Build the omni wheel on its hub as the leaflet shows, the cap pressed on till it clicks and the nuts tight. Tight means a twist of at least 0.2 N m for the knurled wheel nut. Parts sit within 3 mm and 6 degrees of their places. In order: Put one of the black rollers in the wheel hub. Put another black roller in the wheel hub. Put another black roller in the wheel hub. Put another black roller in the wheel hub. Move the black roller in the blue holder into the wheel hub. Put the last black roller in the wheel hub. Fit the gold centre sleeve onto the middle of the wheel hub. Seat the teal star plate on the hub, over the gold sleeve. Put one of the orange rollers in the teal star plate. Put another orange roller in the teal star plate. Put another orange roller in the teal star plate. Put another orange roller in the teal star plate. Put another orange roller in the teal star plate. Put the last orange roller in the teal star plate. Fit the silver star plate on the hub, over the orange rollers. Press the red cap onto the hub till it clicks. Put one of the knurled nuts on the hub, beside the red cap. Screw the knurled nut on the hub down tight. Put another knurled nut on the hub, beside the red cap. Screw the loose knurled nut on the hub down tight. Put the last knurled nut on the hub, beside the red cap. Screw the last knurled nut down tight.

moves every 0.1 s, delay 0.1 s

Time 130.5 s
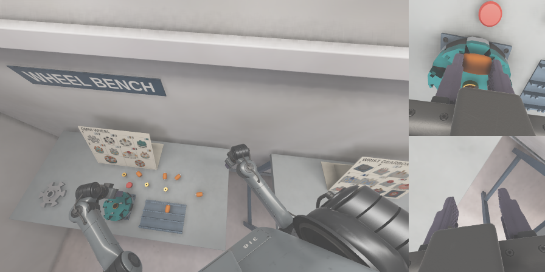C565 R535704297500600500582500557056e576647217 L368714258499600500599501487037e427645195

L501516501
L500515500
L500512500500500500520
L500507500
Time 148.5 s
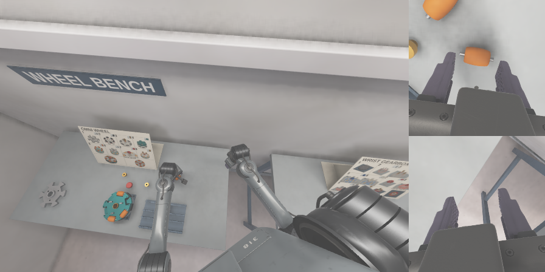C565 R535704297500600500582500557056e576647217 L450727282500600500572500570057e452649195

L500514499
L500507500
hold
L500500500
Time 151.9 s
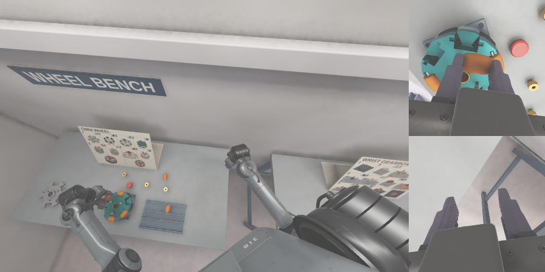C565 R535704297500600500582500557056e576647217 L356709253501600500562500579037e425643197

L498513499
hold
L500500500500499500500
hold
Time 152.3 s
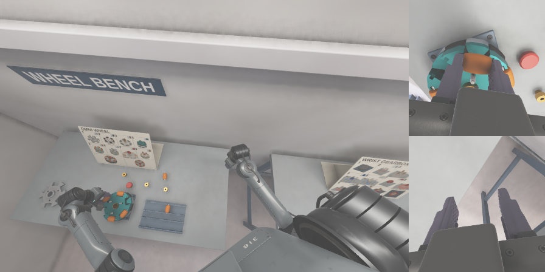C565 R535704297500600500582500557056e576647217 L352714252500600500562500579037e421642197

L501501500
L502507500
L502513500500499500500
L500513500
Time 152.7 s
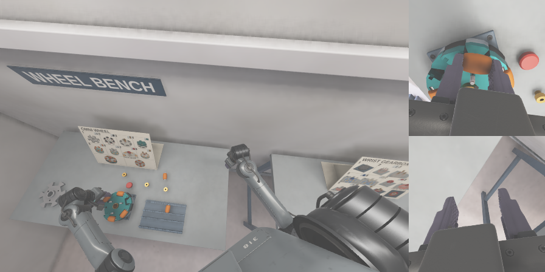C565 R535704297500600500582500557056e576647217 L353716252500600500561500579037e421642197

L500511500500500500520
L500506500
hold
hold
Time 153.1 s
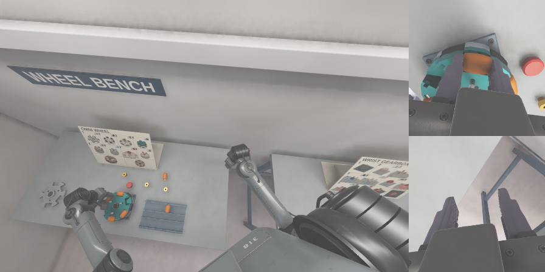C565 R535704297500600500582500557056e576647217 L353720251500600500560500580037e420641197

hold
L500500500
hold
hold
L501490501
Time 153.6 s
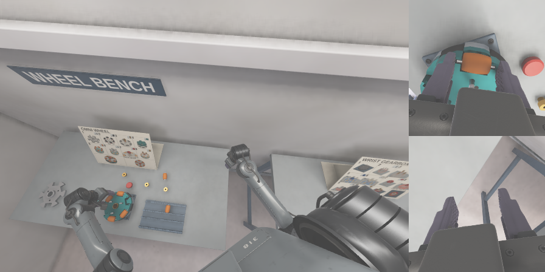C565 R535704297500600500582500557056e576647217 L353720251500600500560500580057e420641197

L504480502501499501500
L518479508501495501500
L535485514500490500500
L545495520500487499500
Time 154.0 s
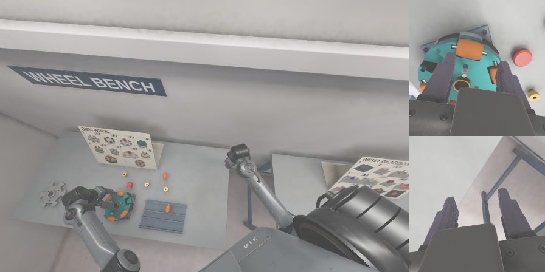C565 R535704297500600500582500557056e576647217 L358713254499600501556500583057e425644196

L547503521500487499500
L547507521499487500500
L548508521499486500500
L548509522500486500500
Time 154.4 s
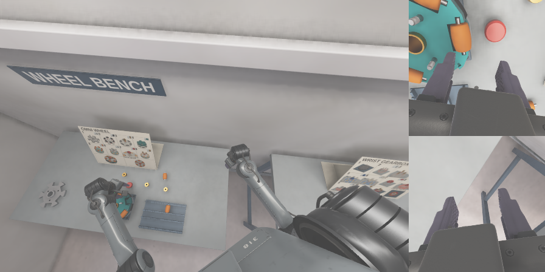C565 R535704297500600500582500557056e576647217 L379714263499600500538500593057e437647195

L547509521501486500500
L547508521501486500500
L547508521500487500500
L547509521500487499500
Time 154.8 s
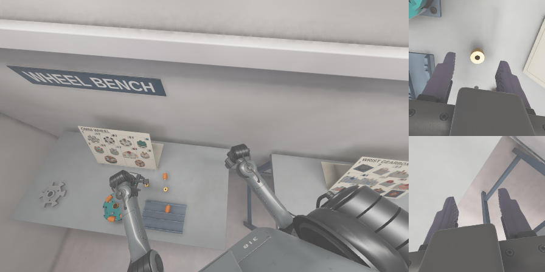C565 R535704297500600500582500557056e576647217 L400717272499600501517500599057e445649194

L547509521500487499500
L546508520500487500500
L543508519500488500500e509499508
L532509514500491500500e507499507
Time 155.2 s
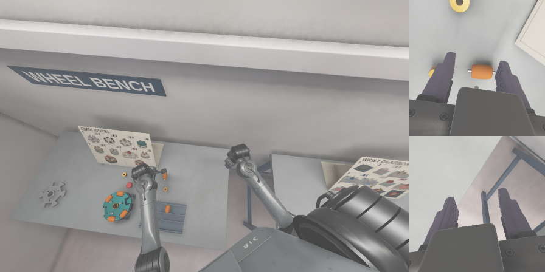C565 R535704297500600500582500557056e576647217 L421721281499600500497500600057e450649197

L520510509501494500500e506499507
L510506505
L503502502500499500500
hold
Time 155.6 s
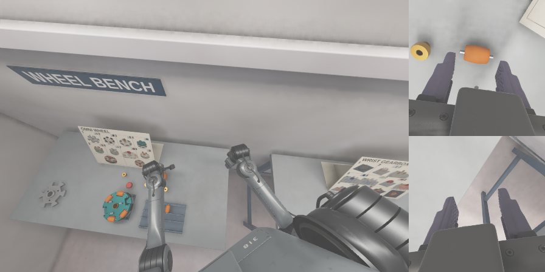C565 R535704297500600500582500557056e576647217 L428725284499600501489499599057e452648199

hold
L500507499500501499500
L500514499
L500516500
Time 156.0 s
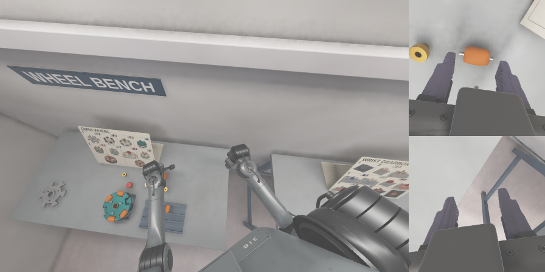C565 R535704297500600500582500557056e576647217 L428727284500600500490500599057e453648200

L501513500
L501508500
L500503499
hold
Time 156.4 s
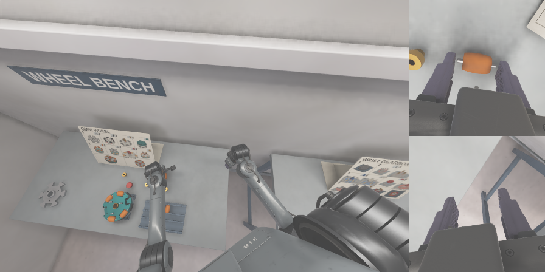C565 R535704297500600500582500557056e576647217 L429731284500600500490500599057e453647202

L499500500500500500467
hold
hold
hold
hold
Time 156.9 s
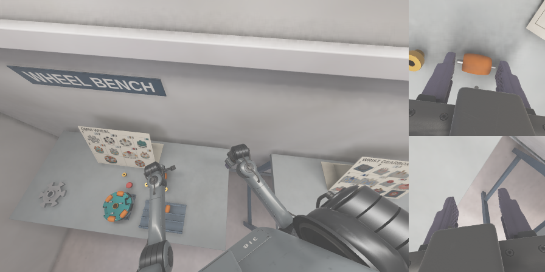C565 R535704297500600500582500557056e576647217 L428731284500600500490500599057e453647202

hold
hold
hold
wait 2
L497489498
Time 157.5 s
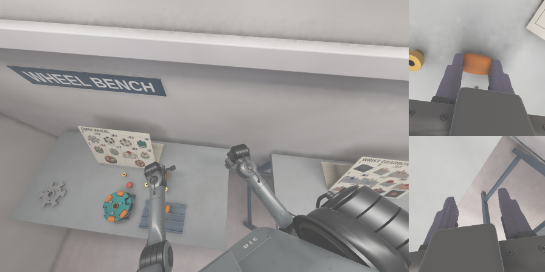C565 R535704297500600500582500557056e576647217 L428731284500600500490500599037e453647202

L492480494500499500500
L480478483500496500500
L467480474499494500500
L460483469499493500500
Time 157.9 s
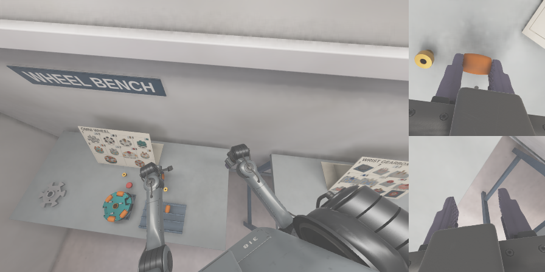C565 R535704297500600500582500557056e576647217 L426726282500600501489499599037e452649197

L459483469500493500500
L460484468500493500500
L460484468499492500500
L459484468499492500500
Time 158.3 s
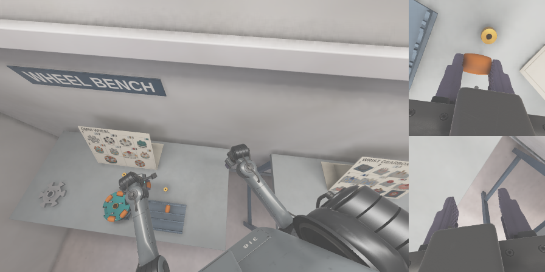C565 R535704297500600500582500557056e576647217 L406717267500600500477500597037e450650189

L458484468500493500500
L460488469500493500500
L463493472499493500500
L475505481
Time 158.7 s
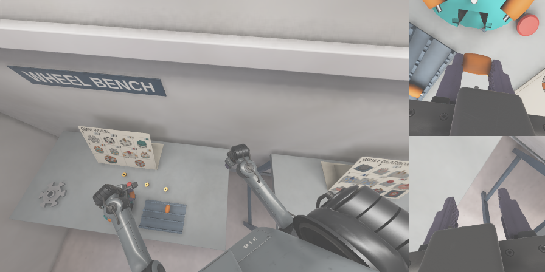C565 R535704297500600500582500557056e576647217 L390711255501600501467500594037e448650186

L488515491500498501500
L497513497
hold
L500500500
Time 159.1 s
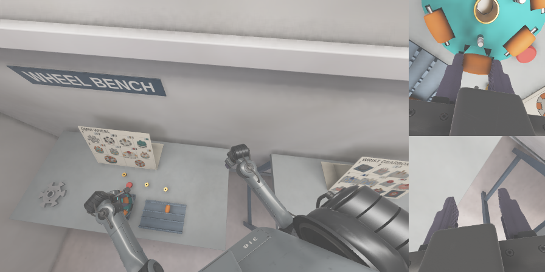C565 R535704297500600500582500557056e576647217 L381714248500600500461500592037e446650187

hold
L501501500
L500507500
L500514499
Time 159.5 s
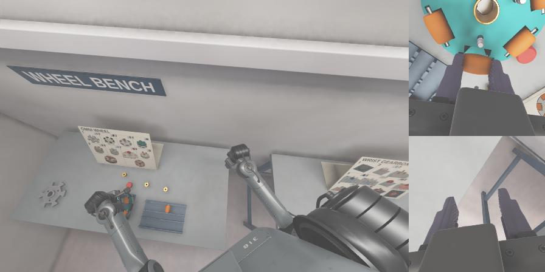C565 R535704297500600500582500557056e576647217 L381715248500600500461500592037e446650186

L500514500
L500511500500500500520
L500506500
hold
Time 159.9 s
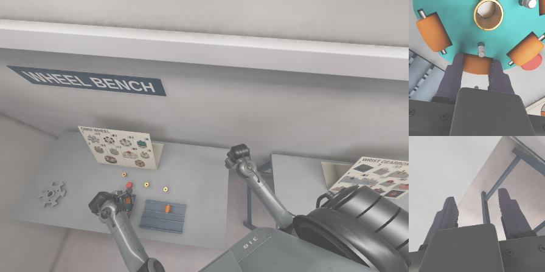C565 R535704297500600500582500557056e576647217 L381720247500600500461500592037e447650188

hold
hold
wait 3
L502491500500501500500
L507482499500502500500
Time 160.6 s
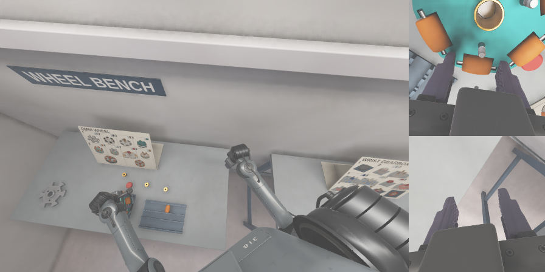C565 R535704297500600500582500557056e576647217 L381720247500600500461500592057e447650188

L521482496500506500500
L537489492500510499500
L547498491500512499500
L549505491500513500500
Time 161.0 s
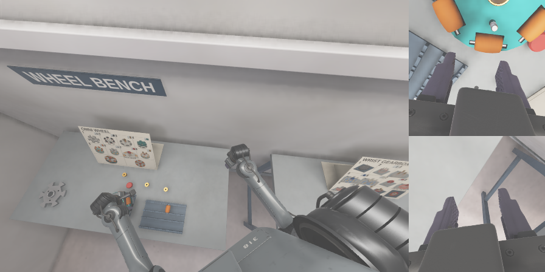C565 R535704297500600500582500557056e576647217 L390714246500600500470500595057e452651181

L549508491500513500500
L550508491500513500500
L549508491500513500500
L548508490500513499500
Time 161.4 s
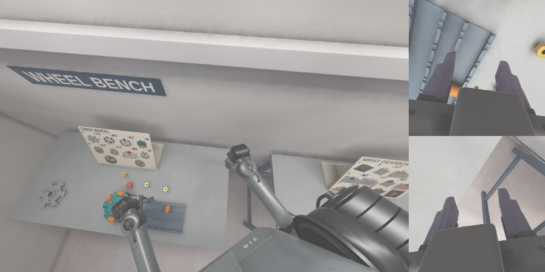C565 R535704297500600500582500557056e576647217 L412716241500600500489500599057e462650167

L547508491500512499500
L545509492500511500500
L534510494500509500500
L521510496500506499500
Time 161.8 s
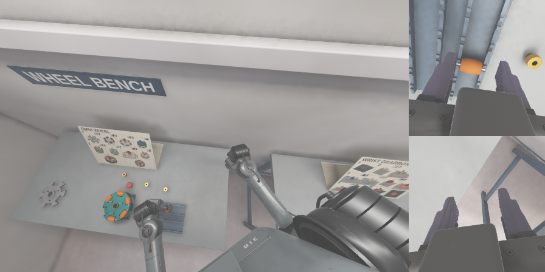C565 R535704297500600500582500557056e576647217 L432720237500600500508500600057e464647155

L510506499
L503502499
hold
hold
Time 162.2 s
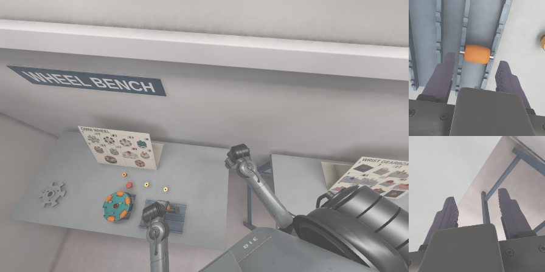C565 R535704297500600500582500557056e576647217 L438723236500600500513500599057e464646152

L500507501
L501514502500500501500e496501502
L501516501e495501502
L499514500e499501502
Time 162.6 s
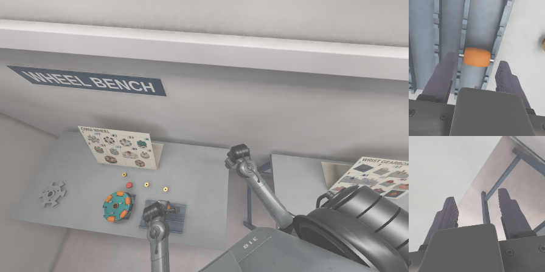C565 R535704297500600500582500557056e576647217 L438726236500600500513500599057e464647153

L500508500e502501502
Le501500500
hold
L500500499500500500467
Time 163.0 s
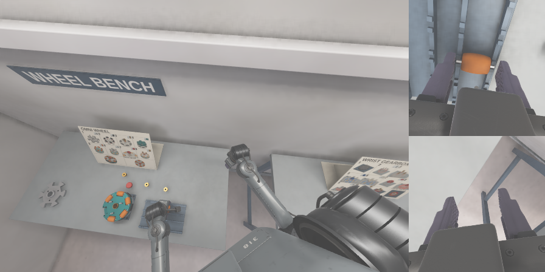C565 R535704297500600500582500557056e576647217 L438729236500600500513500599057e464647154

L500500500
hold
hold
hold
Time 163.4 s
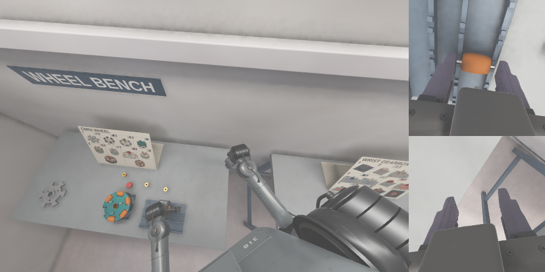C565 R535704297500600500582500557056e576647217 L438729236500600500513500599048e464647154

hold
hold
hold
L498491500
L493481500500499500500
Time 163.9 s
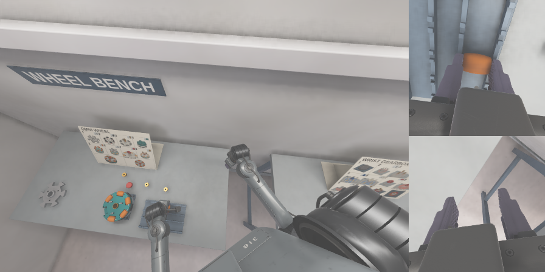C565 R535704297500600500582500557056e576647217 L438729236500600500513500599037e464647154

L478478499500496500500
L463480499500494500500
L455483499500493500500
L452485499500492500500
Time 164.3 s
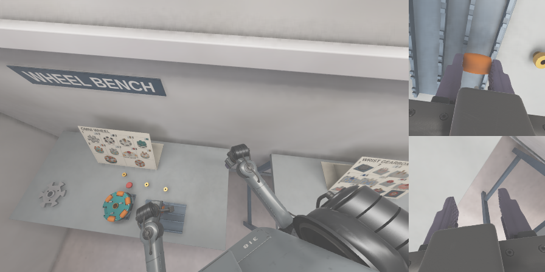C565 R535704297500600500582500557056e576647217 L431722236500600500509500600037e465647155

L451487499500491500500
L451487499500491500500
L450487499500492500500
L450487498500492501500
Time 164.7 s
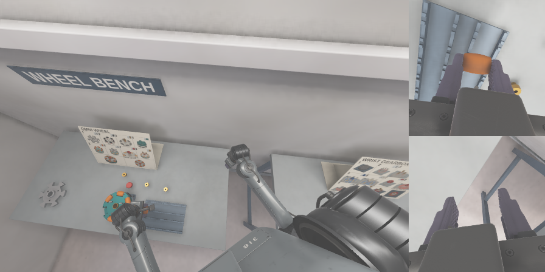C565 R535704297500600500582500557056e576647217 L408715236501600501495499600037e465649166

L451487498499491501500
L451487499499491500500
L450489499500492500500
L450491499500492501500
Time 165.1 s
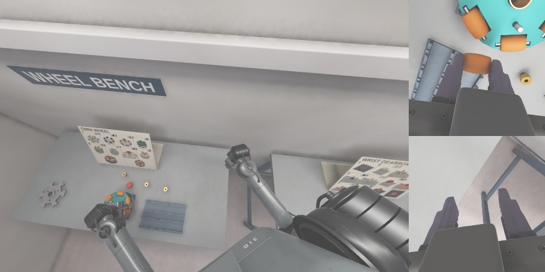C565 R535704297500600500582500557056e576647217 L386709235501600500482500598037e455651177

L450495498500491501500
L450499498500491500500
L452505499500492500500
L457510500500493501500
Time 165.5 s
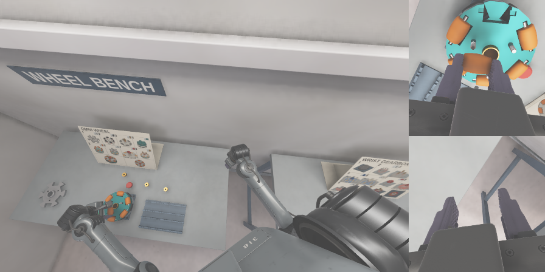C565 R535704297500600500582500557056e576647217 L364707235501600500469500595037e440649187

L472515499500495501500
L486517499
L496512499
hold
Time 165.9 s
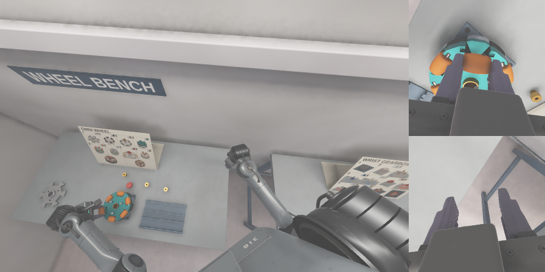C565 R535704297500600500582500557056e576647217 L351713235500600500462500593037e430646193

hold
hold
L500507501500499500500
L500514501
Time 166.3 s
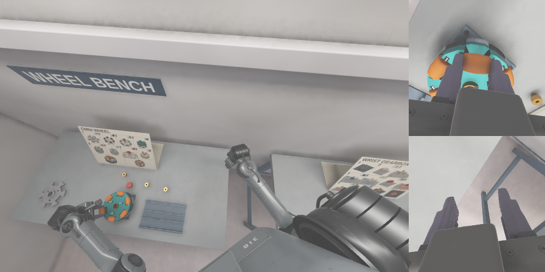C565 R535704297500600500582500557056e576647217 L350714235500600500462500593037e430646193

L501514500
L500511500500500500520
L500506500
L500502500
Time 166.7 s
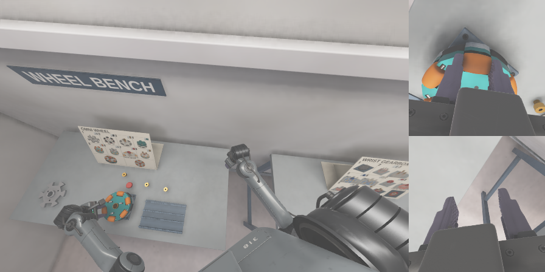C565 R535704297500600500582500557056e576647217 L350720235500600500461500592037e429645194

hold
hold
hold
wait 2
R499496499500497500500 L500491500
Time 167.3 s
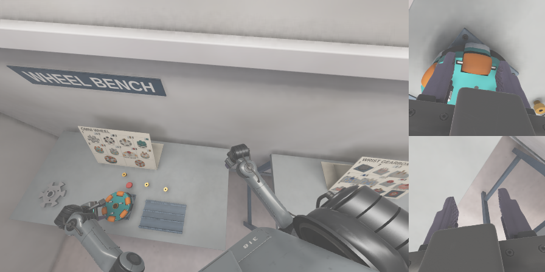C565 R535704297500600500582500557056e576647217 L350720235500600500461500592057e429645194

R498492499500493500500 L499483501499500501504
R496487498500489500500 L493481503499502503500
R495482497500485500500 L486482505498504504500
R495481497500483500500 L479484507497505507500
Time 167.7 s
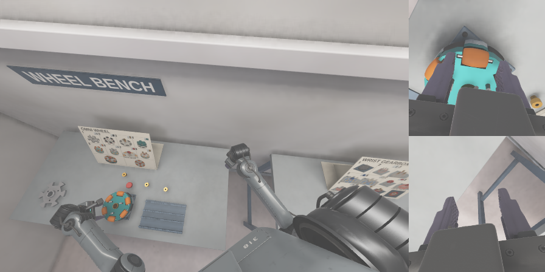C565 R534700297500600500576500565056e577647217 L349714235498600500462500593057e429646193

R494481497500483500500 L475488509496506509497
R494480497500484500500 L472494510497507510500
R494480497500483500500 L469498512497508511500
R494481497499483500500 L469499512497508511500
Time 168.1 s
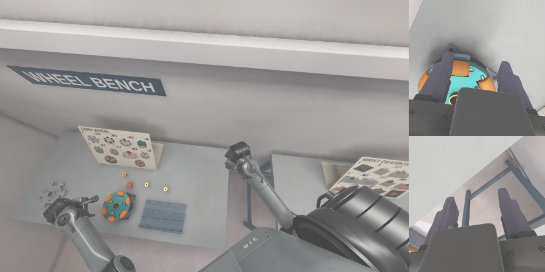C565 R532693296500600501559500581056e577647218 L340709239487599496470500595061e421643192

R495481497499484500500 L469499512498508511500
R495480497500483500500 L469499512498508512500e480489501
R494480497500483500500 L471499512498508512500
R494481497500484500500 L473499511499507510500
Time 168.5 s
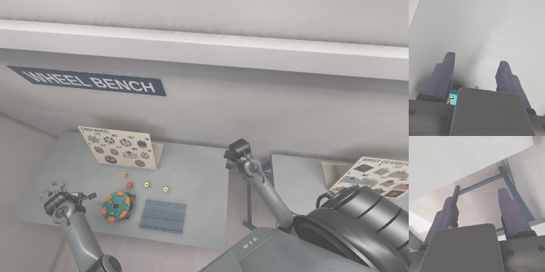C565 R529683294500600500534500594056e576647219 L325709245468595494483500599058e412638194

R495482498500485500500 L476499511499507509500
R496486498500488500500 L480499509499506508500
R497491498499492500500 L485499506500504506500
R499496499499496499500 L492500503
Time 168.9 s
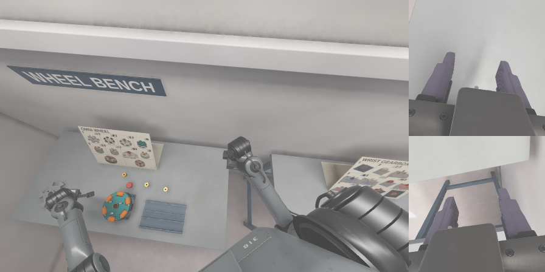C565 R527675293500600501512499599056e574648220 L314709249455589496493501600058e406633197

hold
hold
hold
hold
